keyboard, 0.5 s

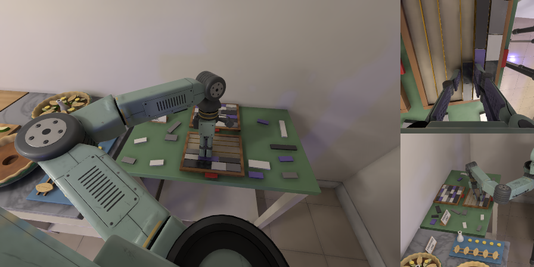R 22 479 351, -2 98 -18, -11 -18 -98, 29. Base. Head 22 48. Camera 1314, 0 74 67, 100 0 0

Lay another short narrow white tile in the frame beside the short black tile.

> a61 r19 w13 i2 q4 z7
